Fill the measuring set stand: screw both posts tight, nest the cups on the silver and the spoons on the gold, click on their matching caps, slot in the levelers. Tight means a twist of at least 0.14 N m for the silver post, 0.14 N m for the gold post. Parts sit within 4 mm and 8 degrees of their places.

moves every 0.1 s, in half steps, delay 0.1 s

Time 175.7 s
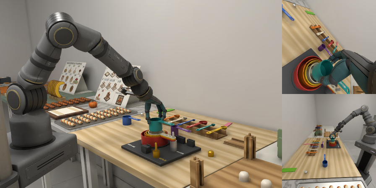C511 R507582532501600498578500562049t512509605i518570605m503570605e440491472

hold
R502502504
R504506505500500503500
R502508504
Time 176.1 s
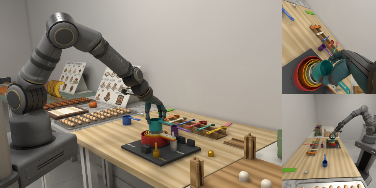C511 R508582533500600499578501562049t513509605i518570606m503570605e440491472

R500510503
R500510500
R502512501
R503512500t500513499
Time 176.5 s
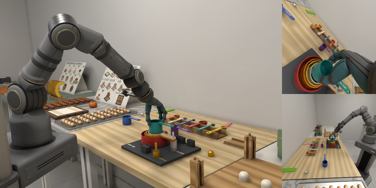C511 R508584533499600499578501562049t513509605i518570606m503570605e441492472

R503514500
R501514498
R500514500
R502510501
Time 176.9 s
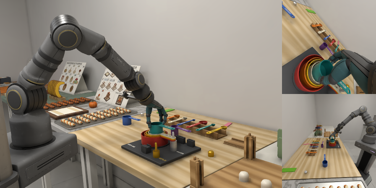C511 R508587533499600499578501562049t513509605i518570606m503570605e443493473

R502506501
hold
hold
R499500502
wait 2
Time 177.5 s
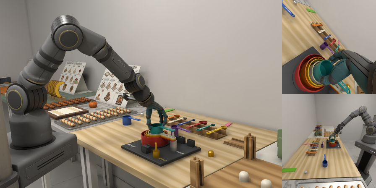C511 R508588533499600499578501562049t513509605i518570606m503570605e443493474

R502502501501500498500
R503506500503498500500t499513499
R503510500503498500500
R500510500
